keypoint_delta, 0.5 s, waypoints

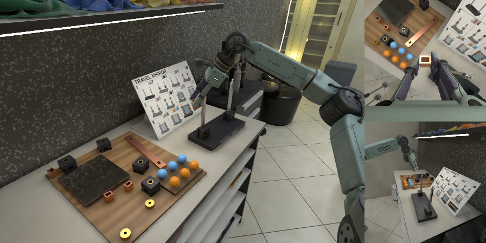R 58 363 788, -50 86 8, 7 -5 100, 25. Base. Camera 625, 1 50 87, 100 -1 0

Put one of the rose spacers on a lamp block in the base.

R552473540469462601501465565 B500500500
